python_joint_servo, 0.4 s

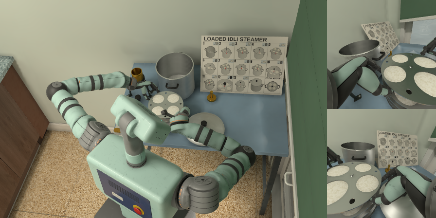R joints 67 21 -66 115 49 -103 153, 437 112 138, 15 60 -79, 98 -22 2, 28, tips 13 11 104, 12 68 106, 5 37 62. L joints 46 92 -56 111 130 -28 15, 471 276 138, -10 -61 -79, -98 19 -2, 29, tips 13 -10 105, 13 -67 105, 5 -36 62. Torso joints 248. Base. Camera -326 -490 1412, 46 42 -78, 55 -83 -12
right.servo_j([1.162, 0.371, -1.148, 2.011, 0.848, -1.804, 2.672])
right.gripper.move(0.028)
right.move_thumb(0.013, 0.011, 0.104)
right.move_index(0.012, 0.068, 0.106)
right.move_middle(0.005, 0.037, 0.062)
left.servo_j([0.811, 1.603, -0.980, 1.935, 2.262, -0.486, 0.269])
left.gripper.move(0.029)
left.move_thumb(0.013, -0.010, 0.105)
left.move_index(0.013, -0.067, 0.105)
left.move_middle(0.005, -0.036, 0.062)
torso.move(0.248)
base.move(0.000, 0.000, 0.000)

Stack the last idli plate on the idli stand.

right.servo_j([1.120, 0.359, -1.154, 1.997, 0.800, -1.789, 2.655])
right.move_thumb(0.013, 0.011, 0.105)
right.move_index(0.013, 0.067, 0.105)
right.move_middle(0.005, 0.037, 0.063)
left.servo_j([0.790, 1.578, -0.985, 1.918, 2.250, -0.469, 0.244])
left.gripper.move(0.028)
left.move_thumb(0.014, -0.010, 0.105)
left.move_index(0.013, -0.067, 0.106)
torso.move(0.249)
base.move(0.000, 0.000, 0.001)
